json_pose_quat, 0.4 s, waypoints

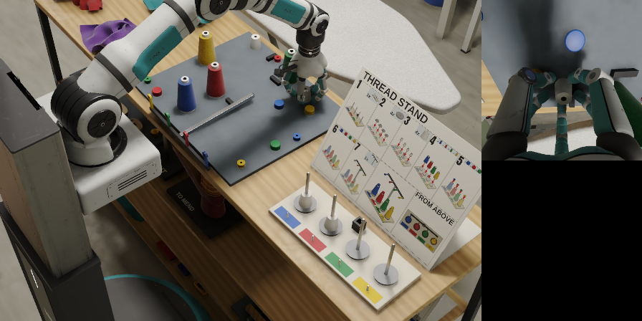R 718 30 879, -1 0 -100, 85 53 -1, 44, tips 0 -30 147, 29 -9 146, 18 24 147, -17 24 147, -28 -9 146. Base. Camera -341 -1071 2259, 41 54 -74, 80 -60 0
{"arm": {"position": [0.718, 0.030, 0.879], "rotation": [0.003, -0.487, -0.874, 0.002], "gripper": 0.044, "thumb": [0.000, -0.030, 0.147], "index": [0.029, -0.009, 0.146], "middle": [0.018, 0.024, 0.147], "ring": [-0.017, 0.024, 0.147], "little": [-0.028, -0.009, 0.146]}, "base": [0.000, 0.000, 0.000]}

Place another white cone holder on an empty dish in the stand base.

{"arm": {"position": [0.716, 0.030, 0.876], "rotation": [0.003, -0.487, -0.873, 0.001], "gripper": 0.041, "thumb": [0.000, -0.027, 0.147], "index": [0.028, -0.009, 0.146], "middle": [0.017, 0.023, 0.147], "ring": [-0.016, 0.022, 0.147], "little": [-0.028, -0.010, 0.146]}}
